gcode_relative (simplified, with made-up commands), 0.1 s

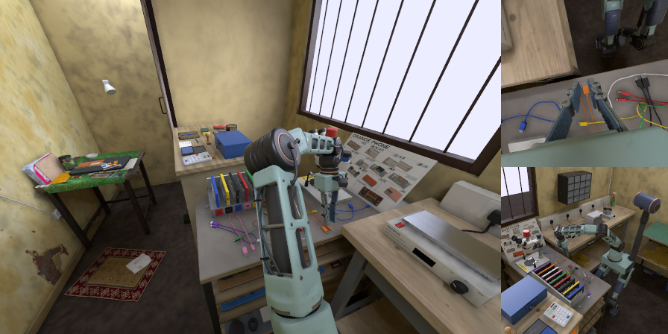R 365 -339 902, -32 0 -95, -5 100 2, 20. Base. Camera 7 107 1391, 83 -27 -48, -31 -95 0

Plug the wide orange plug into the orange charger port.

G4 P0
